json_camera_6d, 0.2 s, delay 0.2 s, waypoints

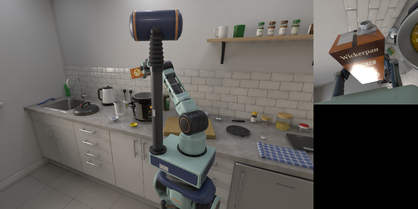R -138 -311 1516, -29 5 96, 19 98 1, 90. Base. Camera 653, -2 -95 -33
{"arm": {"position": [-0.138, -0.311, 1.516], "rotation": [0.938, -0.187, 0.292, 0.193, 0.981, 0.009], "gripper": 0.090}, "base": [0.000, 0.000, 0.000]}

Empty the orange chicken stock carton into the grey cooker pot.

{"arm": {"position": [-0.018, -0.354, 1.511], "rotation": [0.947, -0.291, 0.136, 0.298, 0.954, -0.037], "gripper": 0.077}, "base": [0.000, 0.001, 0.000]}
